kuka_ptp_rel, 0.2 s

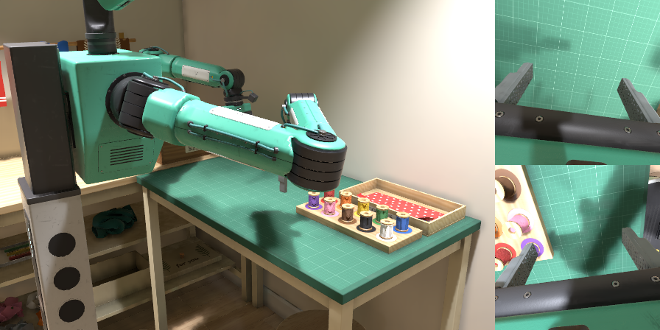R joints 69 61 -72 123 -99 95 -37, 473 -283 945, 0 0 -100, -99 -12 0, 110. L joints 94 45 -98 112 -87 75 -17, 536 157 961, 1 -15 -99, -99 -12 0, 110. Torso joints 634. Base. Camera -277 -1254 1395, 49 81 -31, 85 -52 -2

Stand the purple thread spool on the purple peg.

R: PTP_REL {A1 -0.86, A2 4.94, A3 0.82, A4 3.97, A5 0.97, A6 -0.79, A7 -0.73}
